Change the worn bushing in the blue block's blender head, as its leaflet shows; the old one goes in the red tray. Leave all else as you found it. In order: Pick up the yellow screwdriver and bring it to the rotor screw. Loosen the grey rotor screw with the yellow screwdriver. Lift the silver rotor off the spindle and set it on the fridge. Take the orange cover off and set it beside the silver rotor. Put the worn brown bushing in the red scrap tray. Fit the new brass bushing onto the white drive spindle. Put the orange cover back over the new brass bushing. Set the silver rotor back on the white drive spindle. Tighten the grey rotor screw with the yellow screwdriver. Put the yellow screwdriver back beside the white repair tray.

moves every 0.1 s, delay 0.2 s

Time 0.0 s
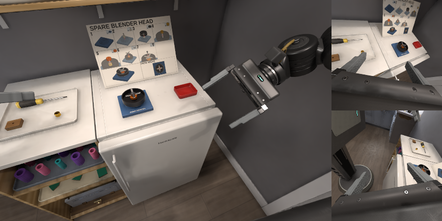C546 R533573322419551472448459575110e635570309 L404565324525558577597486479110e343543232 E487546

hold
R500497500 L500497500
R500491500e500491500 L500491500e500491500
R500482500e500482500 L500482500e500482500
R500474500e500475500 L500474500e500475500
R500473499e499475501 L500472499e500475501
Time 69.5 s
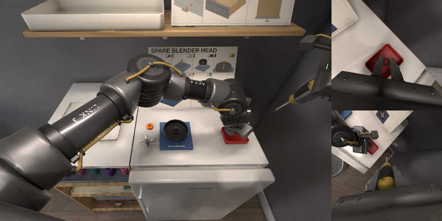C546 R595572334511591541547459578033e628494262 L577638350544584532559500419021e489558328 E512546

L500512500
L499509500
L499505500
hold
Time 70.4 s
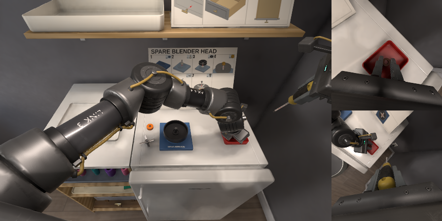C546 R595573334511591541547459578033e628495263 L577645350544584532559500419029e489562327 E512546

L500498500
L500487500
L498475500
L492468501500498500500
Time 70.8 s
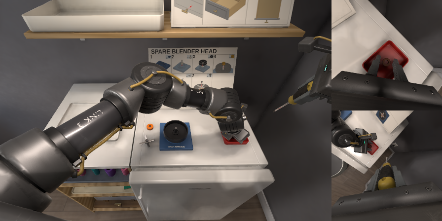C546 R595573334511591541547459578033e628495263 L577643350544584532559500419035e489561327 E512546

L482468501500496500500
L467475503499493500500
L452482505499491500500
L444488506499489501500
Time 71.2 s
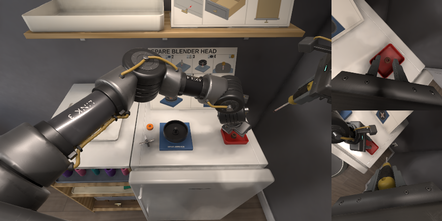C546 R595573334511591541547459578033e628495263 L570631350542584534563500422035e483553331 E512546

L442490505499489501500
L442491505499488501500
L442493505499488501500e460487511
L441495505499488501500
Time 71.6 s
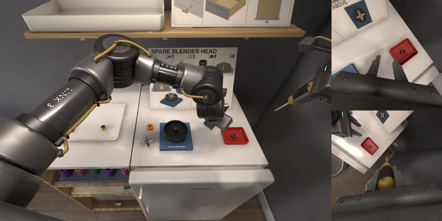C546 R595573334511591541547459578033e628495263 L548627352536585539574499433035e466548338 E512546

L441497506499488501500
L441499505499488501500
L440501505499488501500
L440501505499488501500
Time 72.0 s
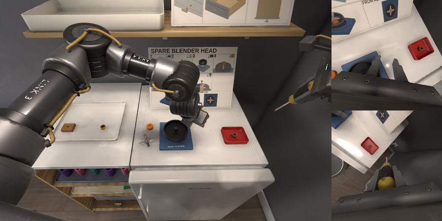C546 R595572334511591541547459578033e628495262 L525624354529585544584499446035e450544341 E512546

L441501505499488501500e459493501
L441501505499488501500e461485498
L440501505499488501500e461482496
L441502505499488500500e459489495
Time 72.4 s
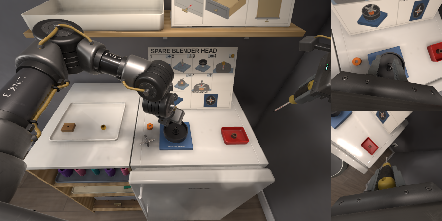C546 R595572334511591541547459578033e628495262 L502624355522586547592499460035e434541341 E512546

L441503505499488500500e457496494
L440506504499488501500e455501492
L441506504499489501500e454502489
L442507504499489501500
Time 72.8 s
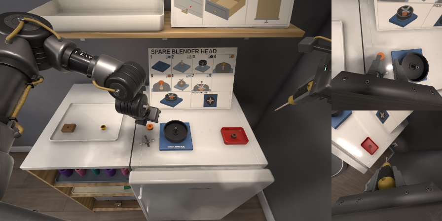C546 R595573334511591541547459578033e628495263 L478626357514586549597499475035e417539338 E512546

L442507505500488501500
L441508504500488501500
L442508504499489500500
L441508504499488500500
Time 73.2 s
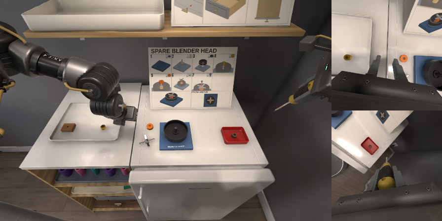C546 R595572334511591541547459578033e628495262 L456629359505586550600499491035e398541332 E512546

L442509504499488500500
L451511503500490501500
L461513503500492501500
L476515502
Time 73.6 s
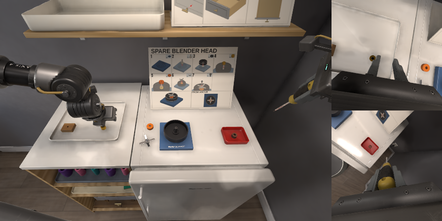C546 R595572334511591541547459578033e628495262 L434632360498587549600499506035e380546321 E512546

L489516501500498500500
L497511500
hold
hold
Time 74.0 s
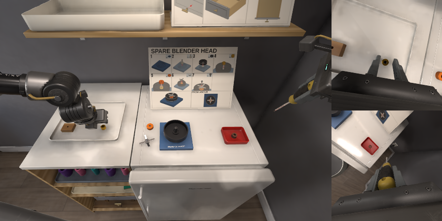C546 R595572334511591541547459578033e628495262 L427638360495587549599500510035e375550318 E512546

L500500499
hold
L500504499500500500509
L501509499
L501514499
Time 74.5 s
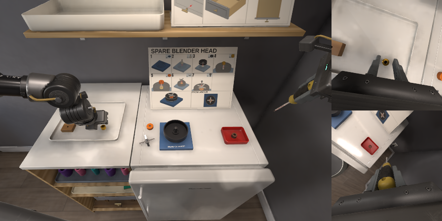C546 R595572334511591541547459578033e628495263 L427638360495587549599500510035e375551318 E512546

L500514499
L499511499
hold
L500501500
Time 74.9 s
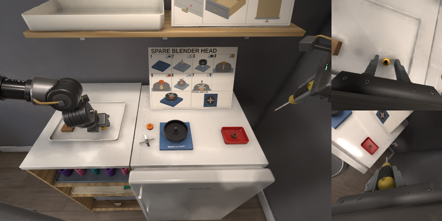C546 R595572334511591541547459578033e628495262 L427643360495587549599500510044e376554318 E512546

hold
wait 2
L500500500500500500460
L500500500500500500460
L500500500500500500460
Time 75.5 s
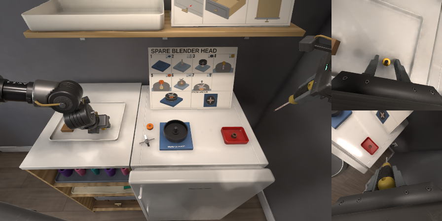C546 R595572334511591541547459578033e628495262 L427644360495587549599500510044e376554318 E512546

L500500499500500500472
hold
hold
L500498500
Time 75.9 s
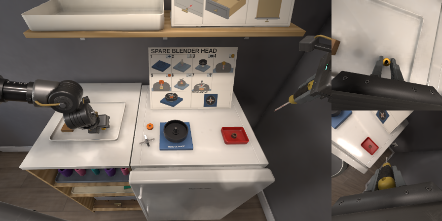C546 R595572334511591541547459578033e628495262 L427644360495587549599500510021e376554318 E512546

L500487500
L502475500
L511469499500503500500
L523471497500506501500e517478513
L539479495500509501500e529481521
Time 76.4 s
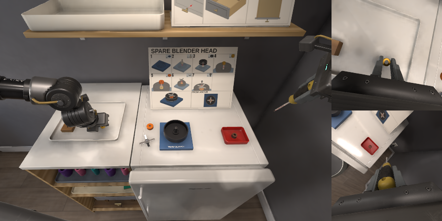C546 R595572334511591541547459578033e628495262 L428638360496587549600499510021e376550318 E512546

L552486494499512500500e538486526
L558491493499514500500e544489527
L560491493500515500500
L559491492500515500500
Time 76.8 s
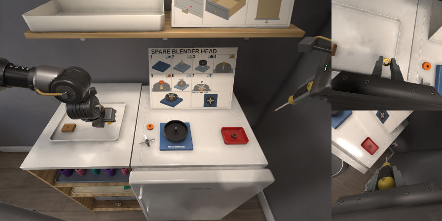C546 R595573334511591541547459578033e628495263 L444631358502587549600500496021e389544328 E512546

L558492491500514500500
L559491491500515499500
L558492491500515499500e546494513
L559493492500515499500e546495511
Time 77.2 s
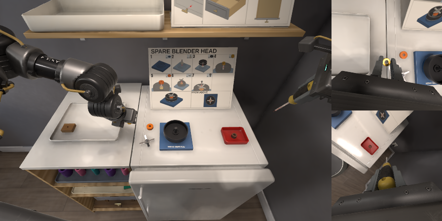C546 R595573334511591541547459578033e628495263 L467627355511587548597501477021e408541336 E512546

L559495492500515500500e546496509
L559497491500515500500
L558498491500514500500
L550499492500512499500
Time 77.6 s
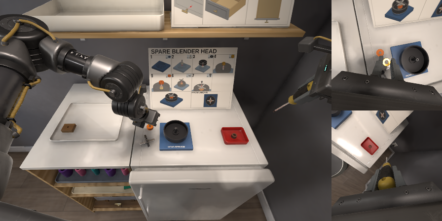C546 R595573334511591541547459578033e628495263 L490625352521587544590500457021e426540340 E512546

L541501494500510499500
L525506496500507499500
L512510498
L503508499
